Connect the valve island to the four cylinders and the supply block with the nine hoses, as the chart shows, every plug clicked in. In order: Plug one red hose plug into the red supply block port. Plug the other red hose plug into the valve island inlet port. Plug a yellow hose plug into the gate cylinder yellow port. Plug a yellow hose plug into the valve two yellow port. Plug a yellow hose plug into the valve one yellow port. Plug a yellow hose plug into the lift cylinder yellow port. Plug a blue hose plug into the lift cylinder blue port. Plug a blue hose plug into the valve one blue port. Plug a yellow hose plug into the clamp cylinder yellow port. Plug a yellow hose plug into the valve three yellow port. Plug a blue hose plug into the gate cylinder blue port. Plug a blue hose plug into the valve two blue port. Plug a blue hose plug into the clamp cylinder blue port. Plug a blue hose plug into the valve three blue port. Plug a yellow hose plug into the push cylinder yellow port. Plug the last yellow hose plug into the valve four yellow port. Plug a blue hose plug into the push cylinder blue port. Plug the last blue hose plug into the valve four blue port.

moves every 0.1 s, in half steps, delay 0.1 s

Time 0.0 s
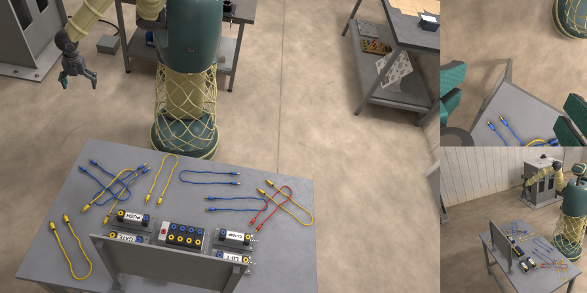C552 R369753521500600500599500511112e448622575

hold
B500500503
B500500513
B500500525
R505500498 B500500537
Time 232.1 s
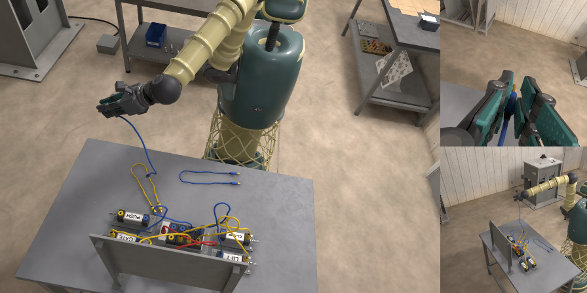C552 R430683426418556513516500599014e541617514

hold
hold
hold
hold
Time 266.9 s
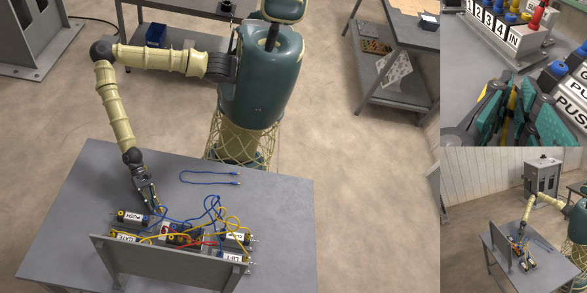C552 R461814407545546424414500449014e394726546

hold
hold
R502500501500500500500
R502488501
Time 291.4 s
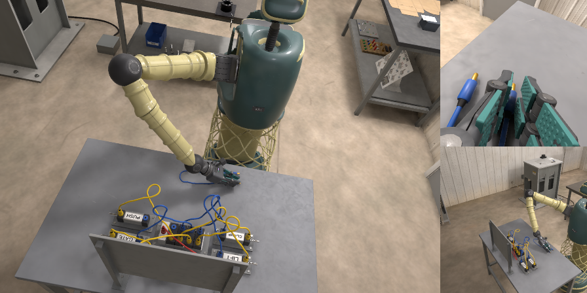C552 R551814445583555502503500400014e436687475

hold
hold
R499472497
R493444496499496506500
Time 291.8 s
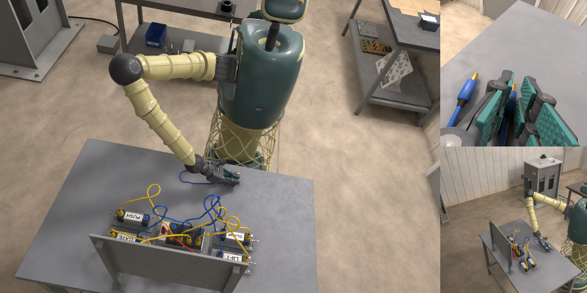C552 R550812444583556502502500400014e436685476

R471442487497484519500e574378517
R446456475496472534500e607366509
R424470464494466544500e620376507
R412480460491460549500e621394505
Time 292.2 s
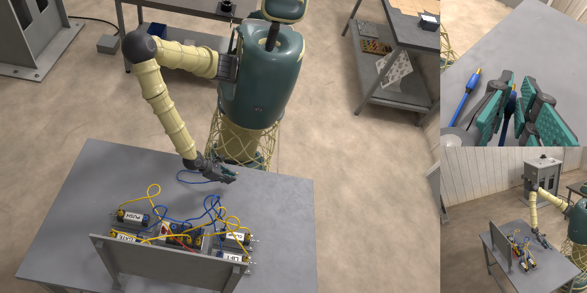C552 R539801440568572512520498402014e454659480

R405486461487458552500e630408500
R403490462482458554500
R401488461476456553500
R398486462472456551500
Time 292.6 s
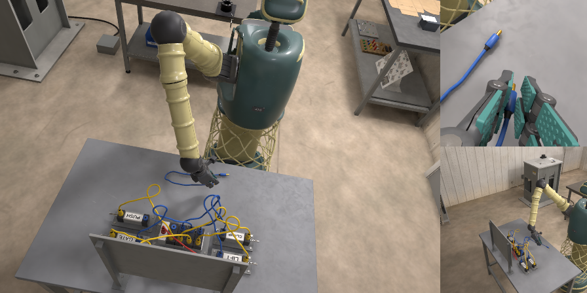C552 R518798431532593517550499413014e481642481

R397486464469456547500
R397486464464456545500
R395484463461458541500
R394484462459458537500
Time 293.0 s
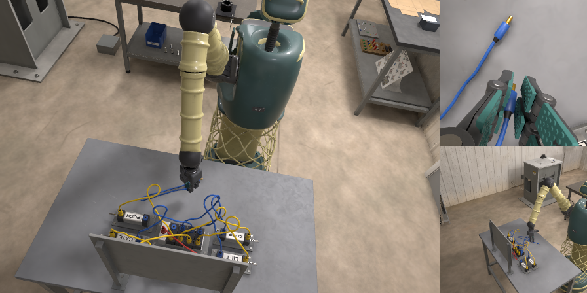C552 R495795423499600497575499434014e500633484

R393484459455456536500
R393486459452456532500
R395484451452456525500
R394482444452456520500
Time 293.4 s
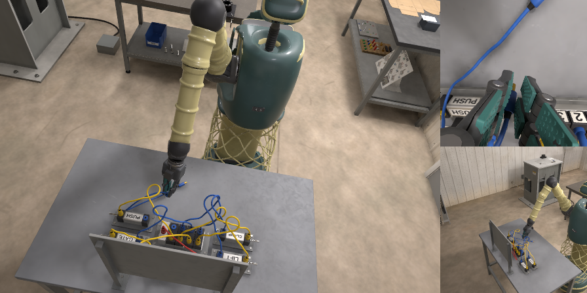C552 R472792414485591461593499463014e502632485

R407480435460462513500e417520501
R430476429477470506500e401518515
R458474436492482503500e411514525
R482476451504492502500e439510523
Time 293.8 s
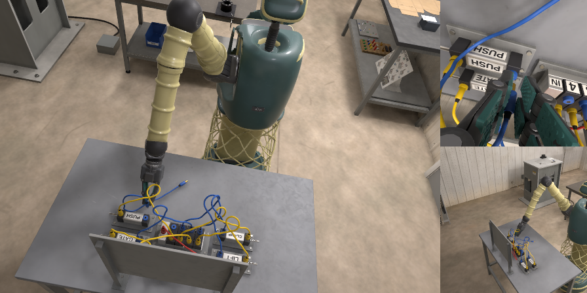C552 R457787400492581442599500485014e482636488

R497482470507498499500e466506514
R501490485e485502508
R501496494e495502502
hold
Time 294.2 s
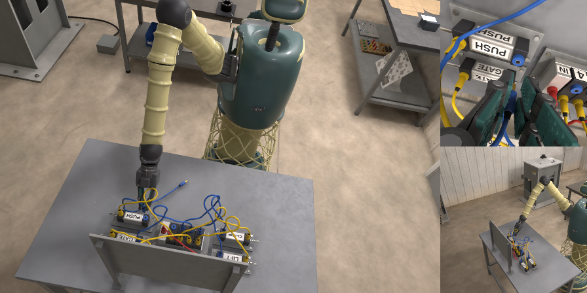C552 R456785395492583445599500486014e477637490

hold
hold
hold
R503500499502500501500
hold
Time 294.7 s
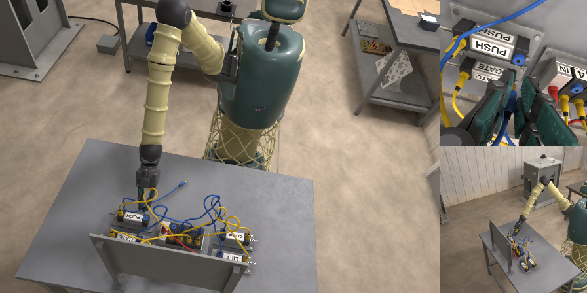C552 R456785395492583445599500486014e477637490

hold
hold
hold
hold
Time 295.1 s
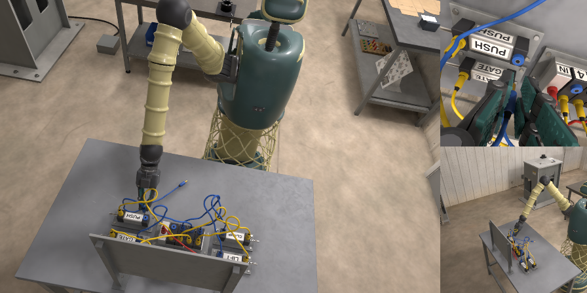C552 R456785395492583445599500486014e477637490

R499498502
hold
R501510503497500501500
R501528503496500503500
R502538501
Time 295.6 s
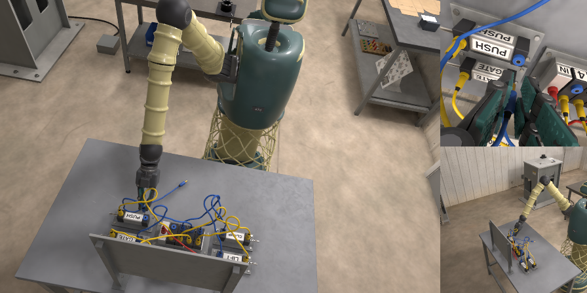C552 R456787395492583444599500486014e480638487

R502540501
R499534502
R499524502
R502516501
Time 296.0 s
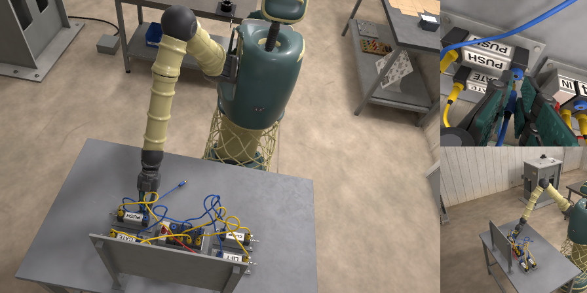C552 R456794395491582444599501486014e482641481

R502508501
R503506499
R502506501
R500506500
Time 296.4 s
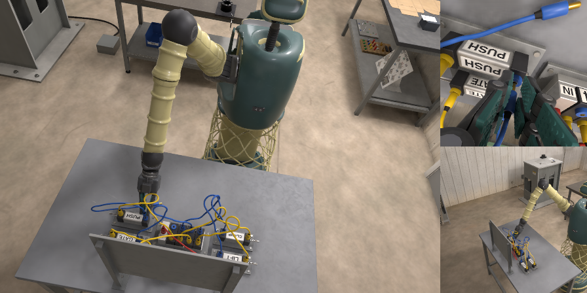C552 R456797395491582444599501486014e483642479

R499508502
R500506500
hold
R500504500
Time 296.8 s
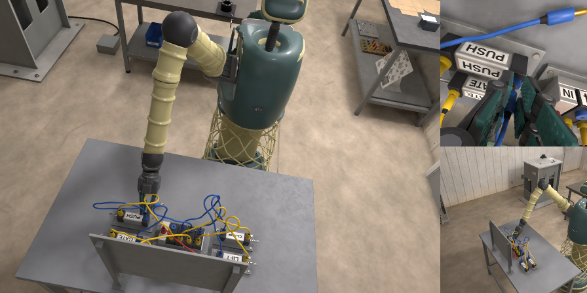C552 R456798395491582444599501486014e483643477

hold
hold
R499508502
R499518502
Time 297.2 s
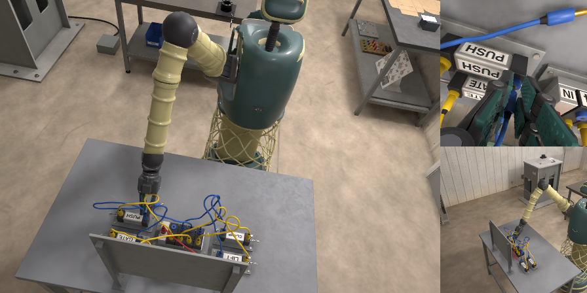C552 R456798396491582443599501486014e483644477

R500526500
R500528500
R500528500
hold
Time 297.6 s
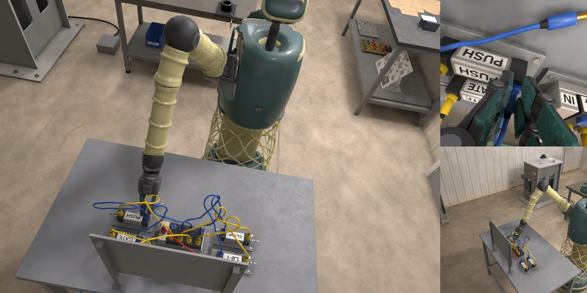C552 R456801395491581442599501486014e484645474

R499514502
R500506500
R499502502
R499500502
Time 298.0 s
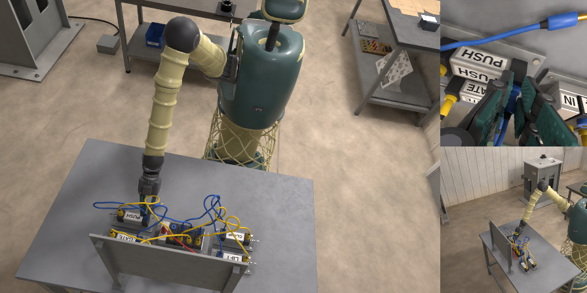C552 R456801395491582443599501486014e484645475

R499498502
hold
hold
R499498502500502500511
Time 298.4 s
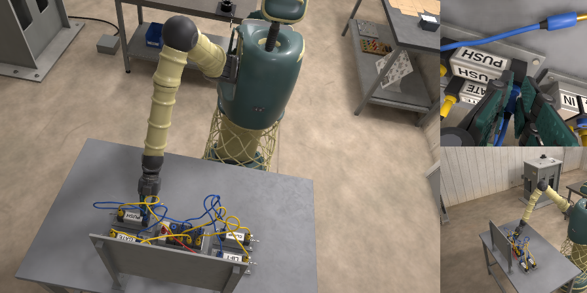C552 R456801395492582444599501486014e483645475

hold
hold
hold
R504494502
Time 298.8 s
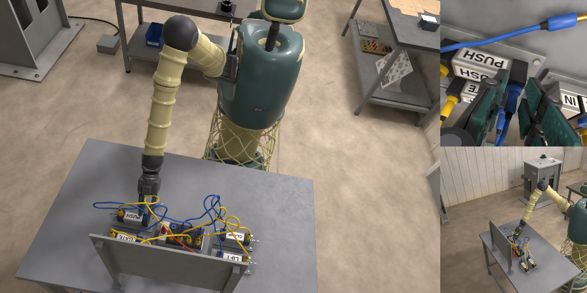C552 R456801396491582444599501485025e484645475

R505468516
R505444534504502500500
R498446557517514497500
R490466569533528492500
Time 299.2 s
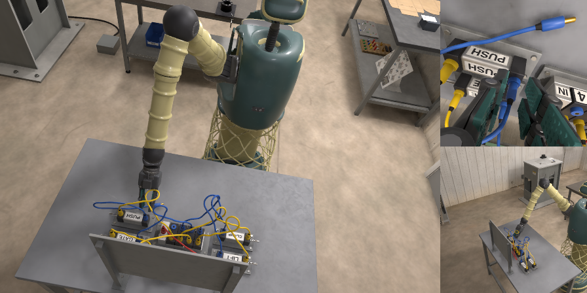C552 R456792403489585449598501481025e483637486

R486496563545536487500
R482518554552542481500
R485524544553546475500
R494520535550546472500
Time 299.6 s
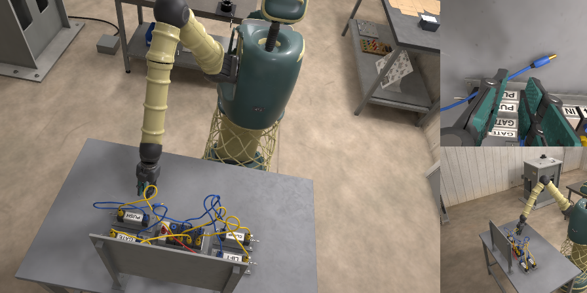C552 R453794415492599485588500452025e471638492

R503514526548544468500
R510512516546542463500
R516512504541542458500
R520514496538544456500
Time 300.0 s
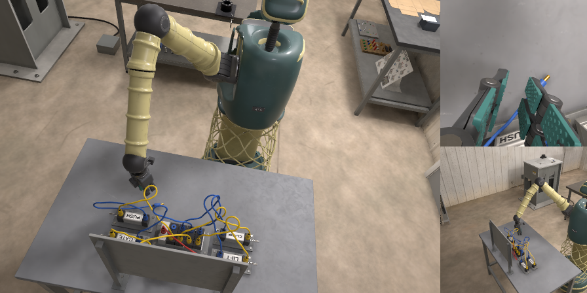C552 R455796419519597516567499426025e455651489

R524516492535544453500
R530514486531542453517
R527514478523536454500
R522514473519530458500e434586494
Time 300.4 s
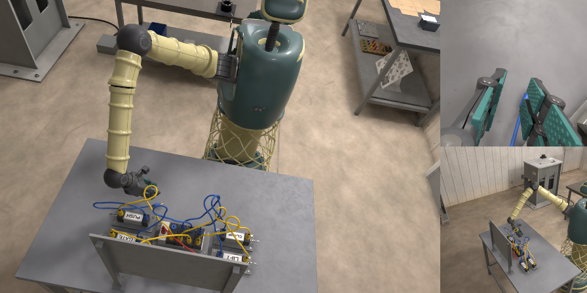C552 R461799416555579525542500409043e440668485

R517514471512522468500
R513510471507514477500
R509504482
R505502494501502494500
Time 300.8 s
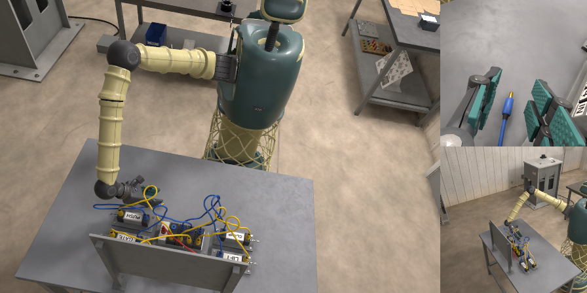C552 R463802411571567524532500405042e434680483

R504498497
hold
R503500499
hold
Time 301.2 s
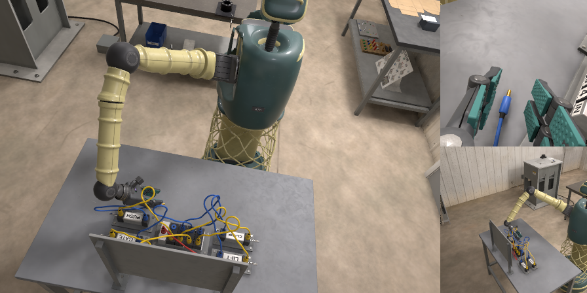C552 R463802410572566523531499405042e433680483

hold
R507518504502506501486
R514538507502512501500
R510542507
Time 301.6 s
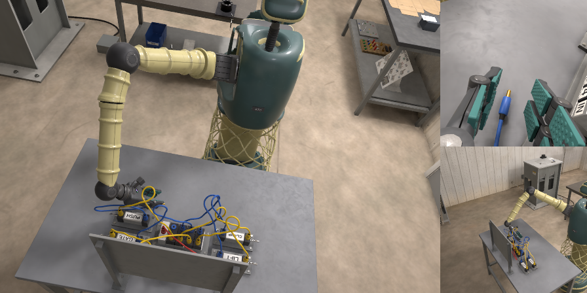C552 R465806411572566521527500404028e432682482

R503534504500504500500
R500526500
R502520501
R502512501
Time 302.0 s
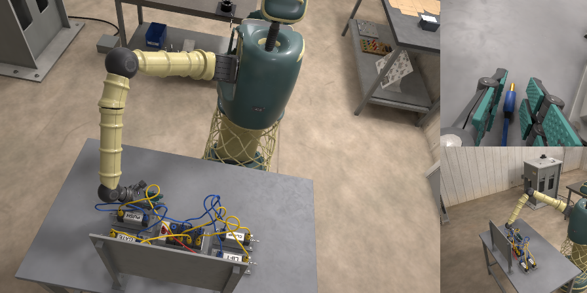C552 R465812411573566519525500403028e432685481

R502508501
hold
hold
R500502500500500500490
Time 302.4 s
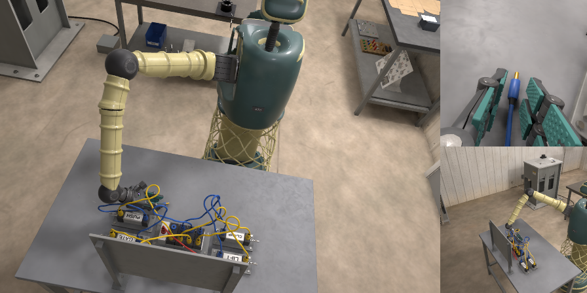C552 R465813411573566519525500403028e432686480

R500502500500500500490
R502502501500500500490
R502500501500500500490
hold
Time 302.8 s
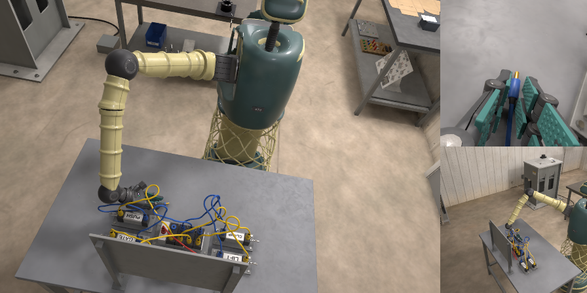C552 R465813411573566519525500403007e432686480

hold
hold
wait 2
R502500501500500500522
hold
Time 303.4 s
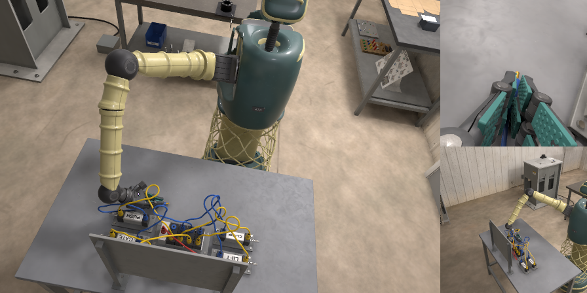C552 R465813411573566519525500403007e432686480

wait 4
R503502499
hold
hold
hold
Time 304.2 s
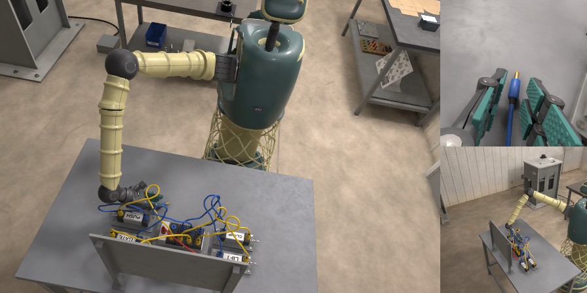C552 R465813411573566519525500403029e432686480

hold
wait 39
R502496501
R502484501
R502470501
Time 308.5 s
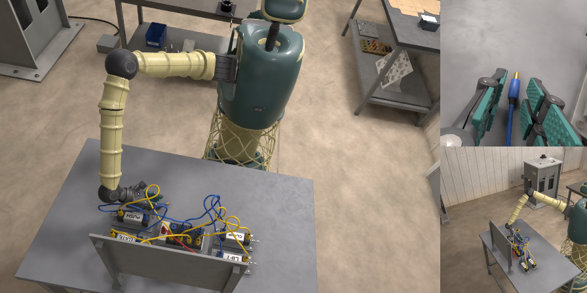C552 R465813411573565520525501403029e432686480

R502458501
R501458498499500502514
R501464498
R502474501
